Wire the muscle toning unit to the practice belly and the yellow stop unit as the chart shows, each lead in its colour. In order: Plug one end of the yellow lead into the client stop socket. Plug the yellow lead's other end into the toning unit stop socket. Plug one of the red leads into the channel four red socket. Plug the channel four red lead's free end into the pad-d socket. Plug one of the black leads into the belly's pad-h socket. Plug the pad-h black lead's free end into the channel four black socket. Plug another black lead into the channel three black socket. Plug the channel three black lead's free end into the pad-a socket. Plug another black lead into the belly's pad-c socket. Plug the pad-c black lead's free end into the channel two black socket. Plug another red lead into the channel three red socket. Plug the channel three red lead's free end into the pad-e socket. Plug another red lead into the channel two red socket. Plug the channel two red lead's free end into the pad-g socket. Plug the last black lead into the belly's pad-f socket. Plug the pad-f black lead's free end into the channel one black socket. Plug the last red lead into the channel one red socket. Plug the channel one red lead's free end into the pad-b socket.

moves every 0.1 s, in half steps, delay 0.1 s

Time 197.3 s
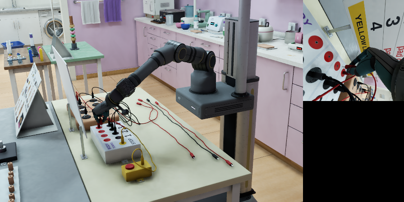C519 R442645598487586549402497479001t512528605i513547606m505537553e526579636

hold
hold
hold
hold
R502502502500500514500
R504506502499500524500
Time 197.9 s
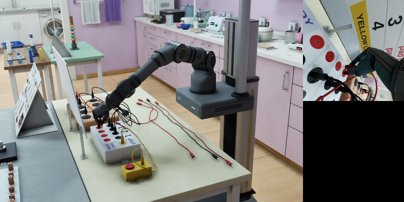C519 R442646598487586549402497479001t512528605i514547606m505537555e526579636

R504512502499500524500
R502516502
R500516502
R500516502
R496514504
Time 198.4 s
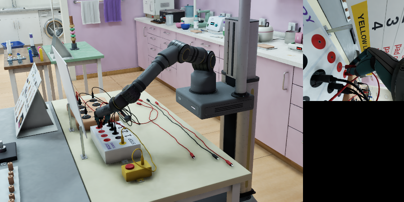C519 R442648599477584549403486479001t512528605i514547606m505537555e530579633

R494512506
R494510506
R500508502
hold
Rt503510497m500500501
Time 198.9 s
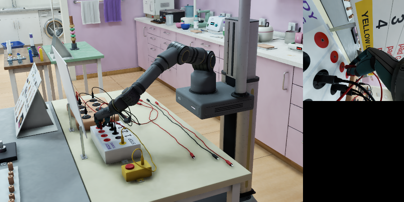C519 R442651599477584549403486479001t512528605i514547607m505537555e530580633

hold
Rt503511497i501489496m500501500
Rt502512497i502487496m500500499
Rt501513496i502486495m500500498
Rt502514495i503484494m500500498
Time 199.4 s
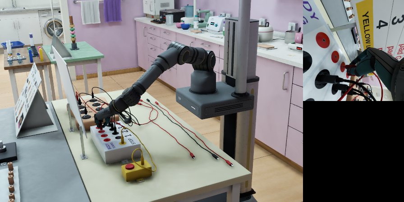C519 R442651599477584549403486479001t512529605i513548607m505537555e530580633

Rt502516495i503483494
hold
hold
hold
hold
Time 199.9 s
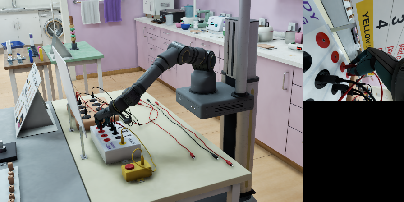C519 R442651599477584549403486479000t511529605i515547607m505538553e530580633

R500506502t503518494i502481492
R500510502500500502500t503520493i502479491
R500512502500500504500
R500512502500500506500
R502514504500500506500
